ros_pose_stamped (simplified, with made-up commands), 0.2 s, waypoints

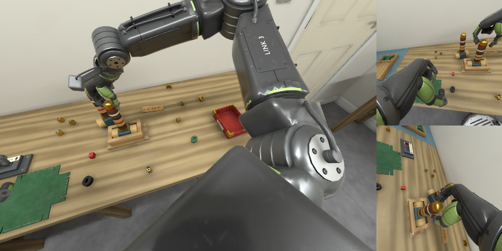R 514 -74 204, -1 -1 -100, 89 46 -1, 42, tips 15 18 124, 24 75 125, 7 76 125, -10 40 66, -21 39 59. L 403 175 236, 0 -39 -92, -100 1 -1, 29, tips 16 -16 107, 16 -77 108, 6 -44 74, -10 -40 66, -21 -39 59. Base. Head -41 53. Camera 77 -48 548, 45 -40 -80, -66 -75 0
right_pose: {position: {x: 0.5144, y: -0.0743, z: 0.2038}, orientation: {x: -0.520, y: -0.854, z: 0.005, w: 0.000}}
right_gripper: {position: 0.0422}
right_thumb: {thumb_x: 0.0149, thumb_y: 0.0179, thumb_z: 0.1243}
right_index: {index_x: 0.0237, index_y: 0.0746, index_z: 0.1249}
right_middle: {middle_x: 0.0067, middle_y: 0.0756, middle_z: 0.1252}
right_ring: {ring_x: -0.0100, ring_y: 0.0401, ring_z: 0.0657}
right_little: {little_x: -0.0215, little_y: 0.0392, little_z: 0.0593}
left_pose: {position: {x: 0.4027, y: 0.1746, z: 0.2361}, orientation: {x: 0.690, y: -0.695, z: 0.144, w: 0.140}}
left_gripper: {position: 0.0294}
left_thumb: {thumb_x: 0.0159, thumb_y: -0.0162, thumb_z: 0.1068}
left_index: {index_x: 0.0161, index_y: -0.0775, index_z: 0.1078}
left_middle: {middle_x: 0.0063, middle_y: -0.0438, middle_z: 0.0737}
left_ring: {ring_x: -0.0096, ring_y: -0.0400, ring_z: 0.0656}
left_little: {little_x: -0.0210, little_y: -0.0392, little_z: 0.0594}
base: {forward: 0.0000, left: 0.0000, turn_left: 0.000}
head: {pan: -0.724, tilt: 0.931}

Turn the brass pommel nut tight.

right_pose: {position: {x: 0.5163, y: -0.0746, z: 0.2037}, orientation: {x: -0.372, y: -0.928, z: 0.005, w: 0.000}}
right_gripper: {position: 0.0424}
right_thumb: {thumb_x: 0.0151, thumb_y: 0.0176, thumb_z: 0.1243}
right_index: {index_x: 0.0237, index_y: 0.0755, index_z: 0.1248}
right_middle: {middle_x: 0.0067, middle_y: 0.0755, middle_z: 0.1252}
right_ring: {ring_x: -0.0101, ring_y: 0.0402, ring_z: 0.0654}
right_little: {little_x: -0.0213, little_y: 0.0390, little_z: 0.0595}
left_pose: {position: {x: 0.4028, y: 0.1746, z: 0.2359}, orientation: {x: 0.690, y: -0.695, z: 0.144, w: 0.140}}
left_gripper: {position: 0.0295}
left_thumb: {thumb_x: 0.0151, thumb_y: -0.0161, thumb_z: 0.1074}
left_index: {index_x: 0.0162, index_y: -0.0782, index_z: 0.1077}
left_middle: {middle_x: 0.0064, middle_y: -0.0438, middle_z: 0.0738}
left_ring: {ring_x: -0.0104, ring_y: -0.0398, ring_z: 0.0662}
left_little: {little_x: -0.0207, little_y: -0.0391, little_z: 0.0595}
base: {forward: 0.0000, left: 0.0002, turn_left: 0.000}
